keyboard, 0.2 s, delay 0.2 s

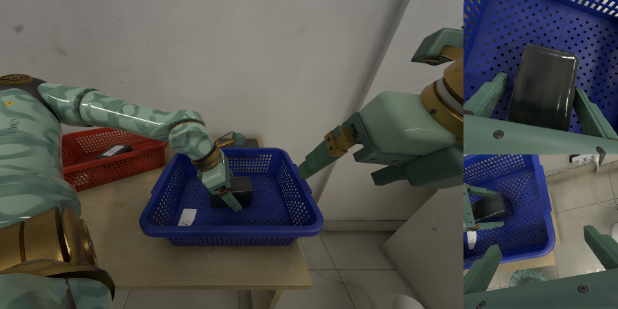R 165 146 174, -11 88 47, 99 12 1, 108. L 8 320 301, 47 88 4, 8 0 -100, 86. Camera 354, 0 55 84, 100 0 0

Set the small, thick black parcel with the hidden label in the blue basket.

L> a2 r29 w1
